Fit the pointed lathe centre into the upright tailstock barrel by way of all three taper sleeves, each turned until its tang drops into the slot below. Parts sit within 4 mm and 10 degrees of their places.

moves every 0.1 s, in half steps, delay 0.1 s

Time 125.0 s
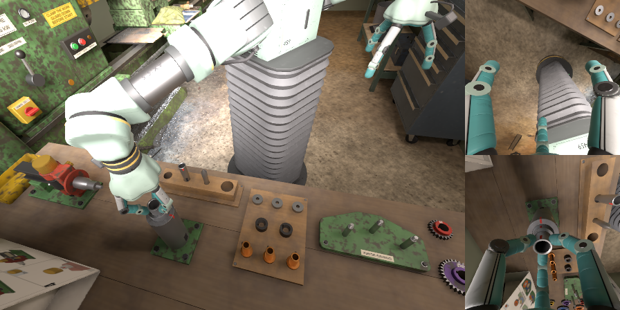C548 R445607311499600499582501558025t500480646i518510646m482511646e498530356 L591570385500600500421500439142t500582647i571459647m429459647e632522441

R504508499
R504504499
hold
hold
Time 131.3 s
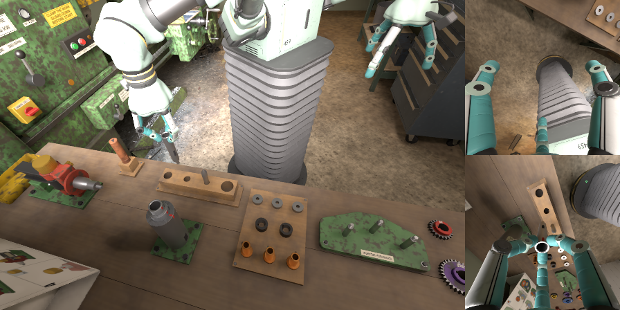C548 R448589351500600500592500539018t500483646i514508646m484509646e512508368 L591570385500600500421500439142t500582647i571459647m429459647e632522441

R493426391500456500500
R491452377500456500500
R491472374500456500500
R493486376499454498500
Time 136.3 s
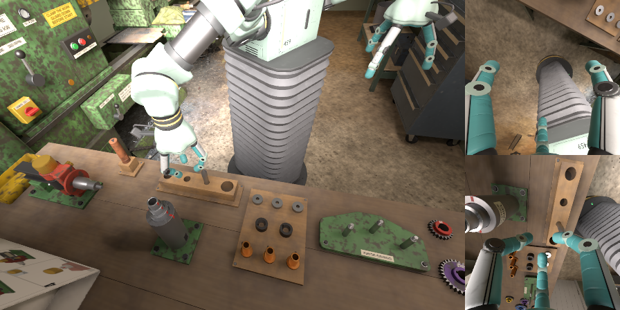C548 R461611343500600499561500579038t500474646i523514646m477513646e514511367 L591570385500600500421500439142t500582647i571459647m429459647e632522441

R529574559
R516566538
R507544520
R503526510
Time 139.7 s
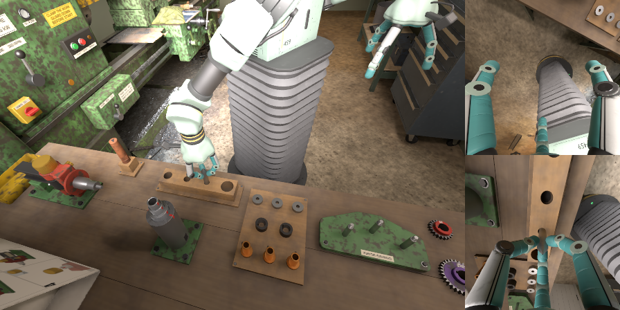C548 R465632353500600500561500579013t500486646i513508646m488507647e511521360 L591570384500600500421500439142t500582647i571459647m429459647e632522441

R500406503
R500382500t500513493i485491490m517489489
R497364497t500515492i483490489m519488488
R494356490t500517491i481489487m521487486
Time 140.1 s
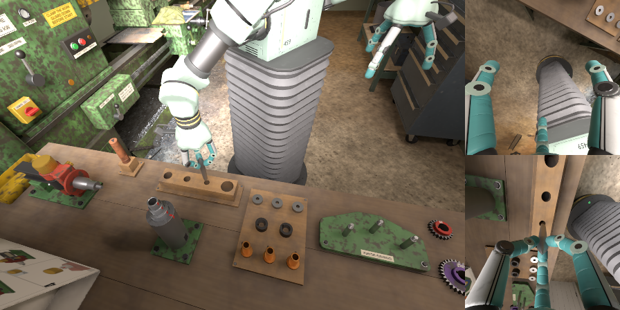C548 R465614352500600500561500579012t500486646i513507646m488507646e516510368 L591570384500600500421500439142t500582647i571459647m429459647e632522441

R487354482
R482358469e500448544
R474366454
R464382431
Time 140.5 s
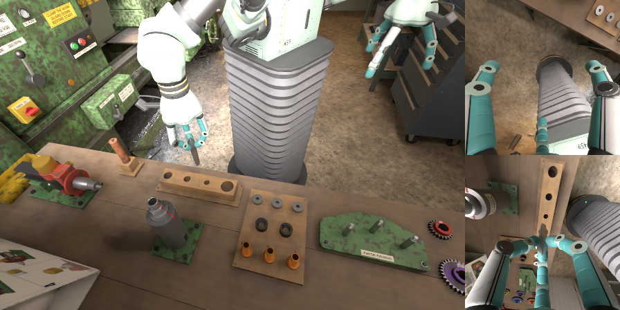C548 R463594348500600500561500579012t500486646i512507646m488507646e518502375 L591570385500600500421500439142t500582647i571459647m429459647e632522441

R455400412
R447428396
R441454385
R441476385
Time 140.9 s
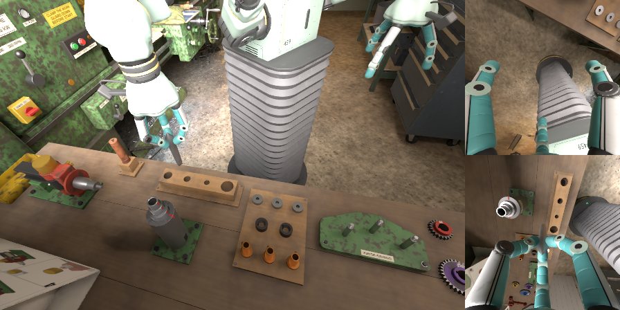C548 R455578331500600501562500579012t500486646i512507646m488507646e508501373 L591570384500600500421500439142t500582647i571459647m429459647e632522441

R446490391
R456494409
R466496432m520486486
R478494458
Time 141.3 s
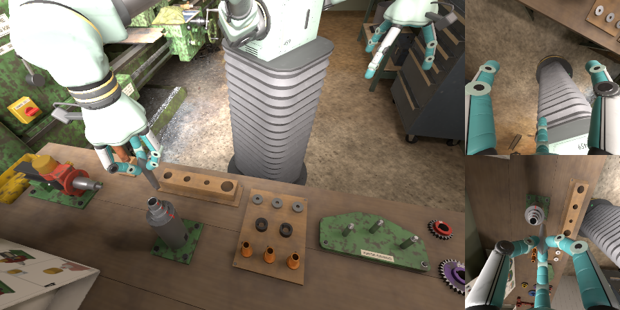C548 R446577314500600501562499579012t500486646i512507645m488507646e495510366 L591570384500600500421500439142t500582647i571459647m429459647e632522441

R489494478
hold
hold
hold
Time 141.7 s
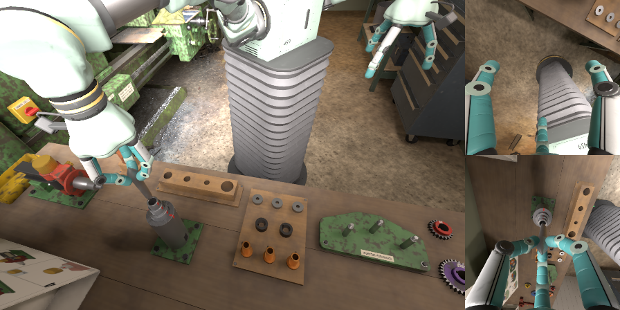C548 R445577311500600500561500579012t500486646i512507645m488507646e492513364 L591570384500600500421500439142t500582647i571459647m429459647e632522441

hold
R498502504496510498500
R497508505492520496500
R498516507492534496500
R499522506493542498500
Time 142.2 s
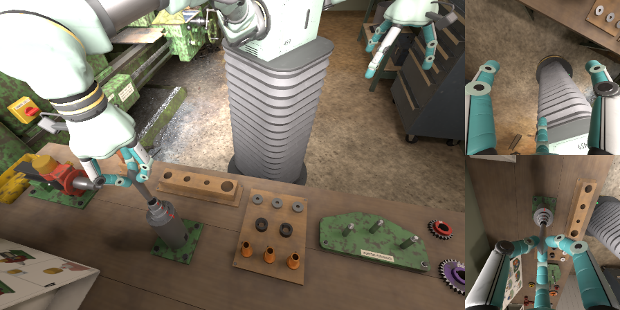C548 R445578311501600498566501575012t500486646i512507645m488507646e492513364 L591570384500600500421500439142t500582647i571459647m429459647e632522441

R501526504497548500500i482488488
R501528504497550500500
R503528503500550500500
R501526504500550500500e516534482
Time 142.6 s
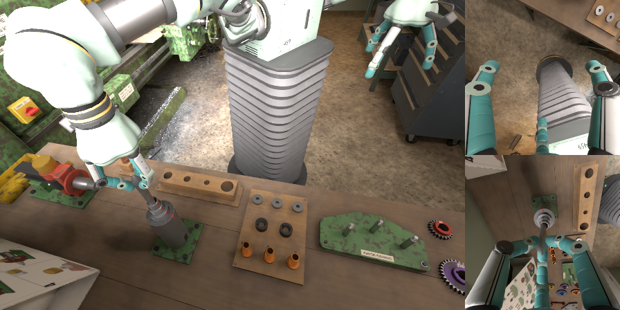C548 R444584311501600495586502551012t500486646i512507645m488507646e496517361 L591570384500600500421500439142t500582647i571459647m429459647e632522441

R501526504500550500500e516536482
R501526504500550500500e514536483
R501528504498550501500
R500528503500550500500
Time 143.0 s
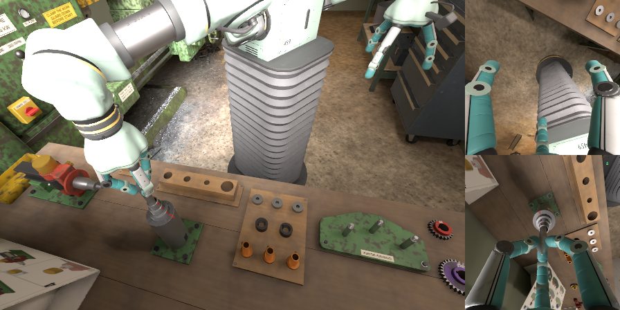C548 R445589311499600496597502525012t500486646i512507645m488507646e499522359 L591570384500600500421500439142t500582647i571459647m429459647e632522441

R500528503500550500500
R500528503500550500500
R501528504500542500500
R501526504498532501500
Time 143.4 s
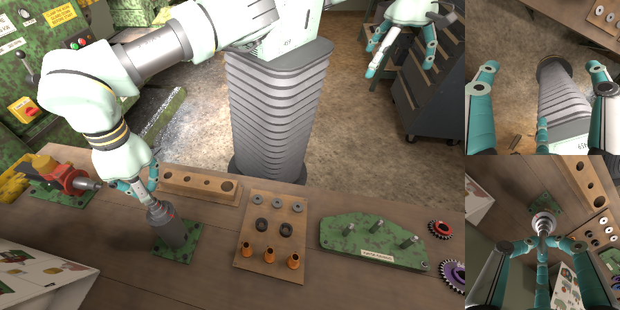C548 R444594311498600496600502497012t500486646i512507645m488507646e501529356 L591570384500600500421500439142t500582647i571459647m429459647e632522441

R501524504498520501500
R501520504
R501516504
R501510504
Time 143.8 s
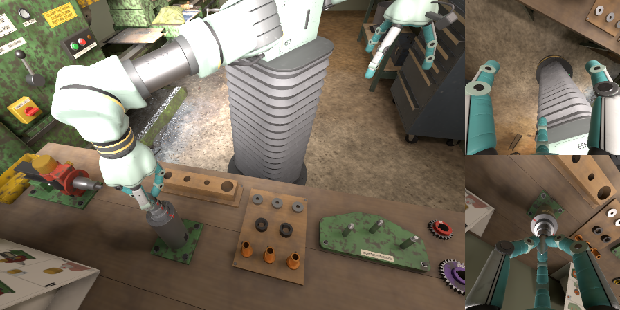C548 R444598311497600496599502489012t500486646i512507645m488507646e503532355 L591570384500600500421500439142t500582647i571459647m429459647e632522441

hold
R500504503
hold
Rt500517490m519486486
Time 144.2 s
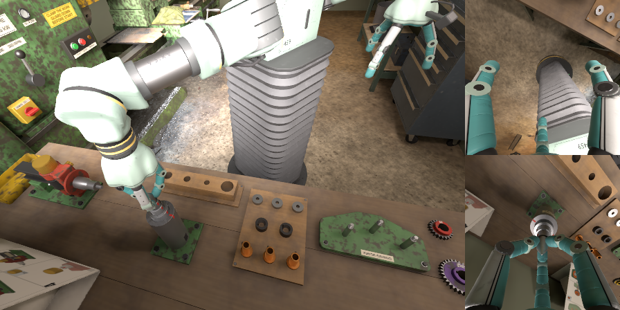C548 R445599311497600496599503488012t500486646i512507645m488507646e503533355 L591570385500600500421500439142t500582647i571459647m429459647e632522441

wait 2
Rt500509496i491494495m510493494
R500500503t500500501i499500500m500500501
Rt500499500i501501500m499501500
R500498503t500498500i502501500m498501500
R500490503502500499500t500497499i503502500m497502499
R501476504503500497500t500492500i507504500m492505500
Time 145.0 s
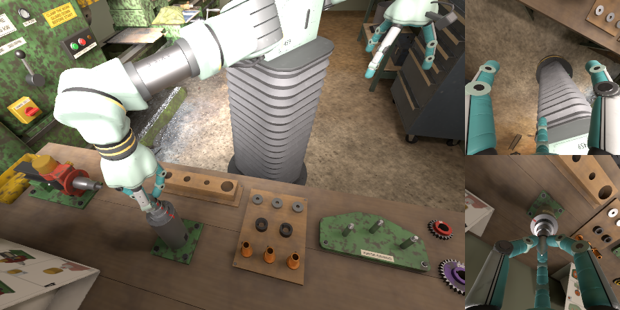C548 R445599311497600496599502488016t500484647i514508646m487508647e503533355 L591570384500600500421500439142t500582647i571459647m429459647e632522441

R501454504t500484500i517509500m485509500
R501434507503500497500t500481500i517510500m483510500
R500416513i513507501
R502408524503500497500t500493500
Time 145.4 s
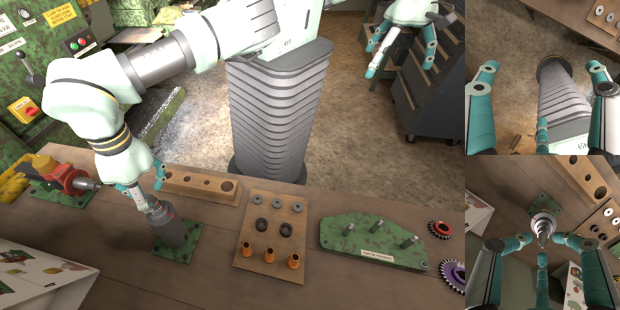C548 R445594311498600497599501488045t500469647i527515646m475515646e501530356 L591570384500600500421500439142t500582647i571459647m429459647e632522441

R506416547503500497500
R510432568503500497500
R512454586503500497500e533444530
R512470589503500497500
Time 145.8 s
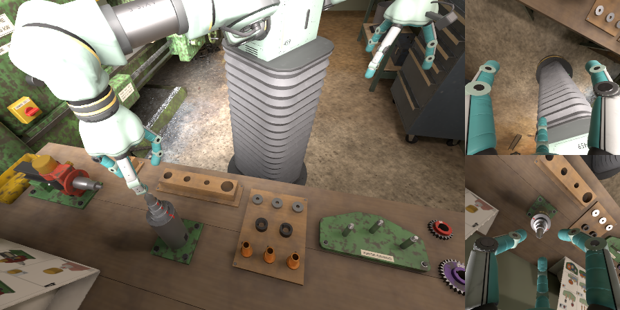C548 R445580318500600499599500488060t500462647i533519647m467519646e504518361 L591570384500600500421500439142t500582647i571459647m429459647e632522441

R512480576
R509488558
R504492533
R501496517
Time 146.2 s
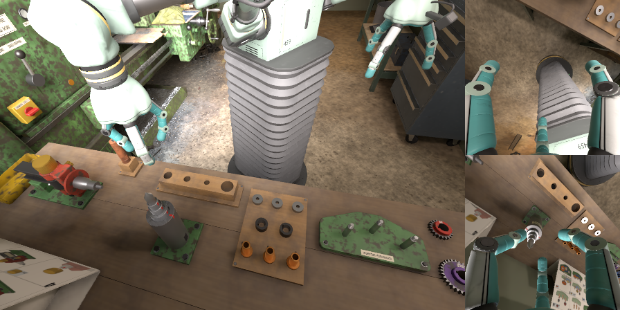C548 R447577329501600500599499488060t500462647i533519647m467519646e507513364 L591570385500600500421500439142t500582647i571459647m429459647e632522441

hold
hold
hold
hold
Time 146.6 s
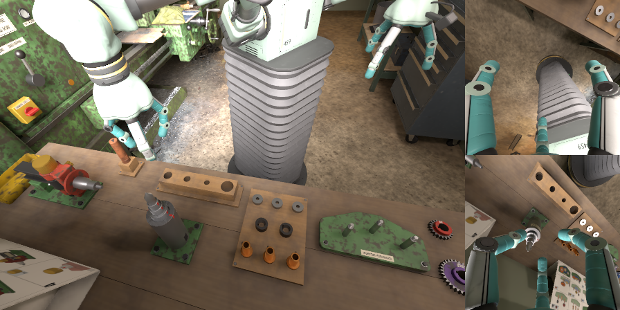C548 R447577331501600500599499488060t500462647i533519647m467519646e508512365 L591570384500600500421500439142t500582647i571459647m429459647e632522441

hold
hold
hold
hold
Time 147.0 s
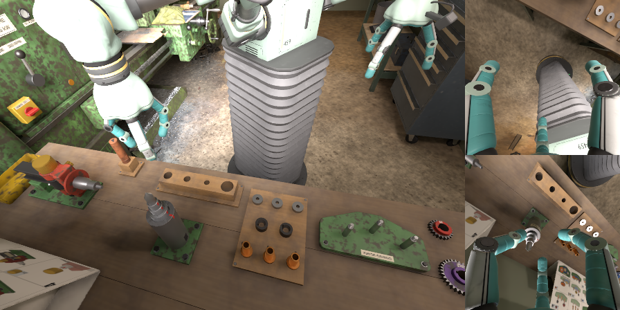C548 R447577331501600500599499488060t500462647i533519647m467519646e508512365 L591570384500600500421500439142t500582647i571459647m429459647e632522441

hold
hold
hold
hold
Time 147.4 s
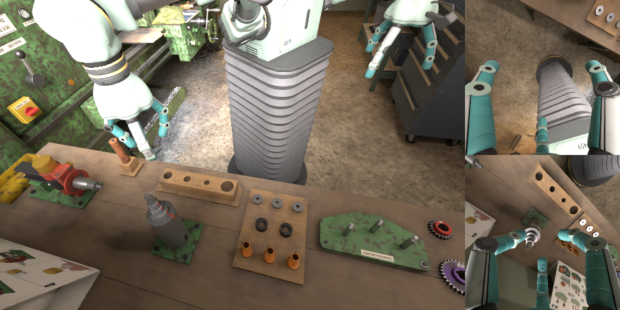C548 R447577331501600500599499488060t500462647i533519647m467519646e508512365 L591570384500600500421500439142t500582647i571459647m429459647e632522441

done
